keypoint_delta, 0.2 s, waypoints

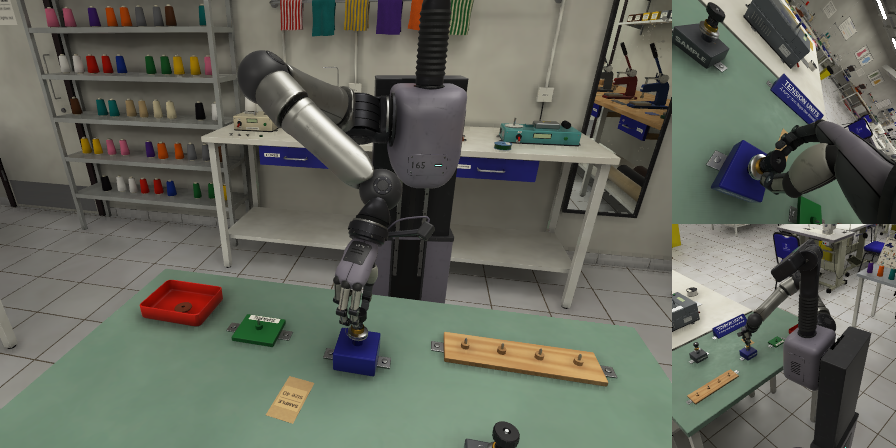R 36 403 539, 0 100 0, -50 0 -87, 34, tips 13 16 105, 20 63 105, 6 63 105, -8 34 55. Base. Camera 501, 0 42 91, 100 0 0

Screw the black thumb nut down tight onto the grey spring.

R500500500498499496502499504t500503500i500498500m500498500r500500500 B500500500
